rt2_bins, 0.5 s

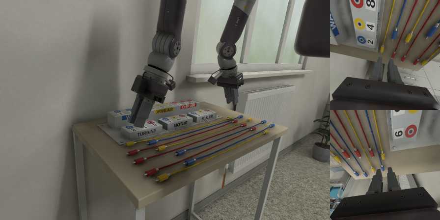R 469 -253 84, -6 -37 -93, 100 0 -6, 18. L 461 227 82, 5 37 -93, -100 -2 -6, 18. Base. Camera 10 507 284, 73 -62 -30, -63 -78 6

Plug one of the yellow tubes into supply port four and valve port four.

0 127 135 108 70 136 126 207 135 130 110 187 119 127 208 128 128 128
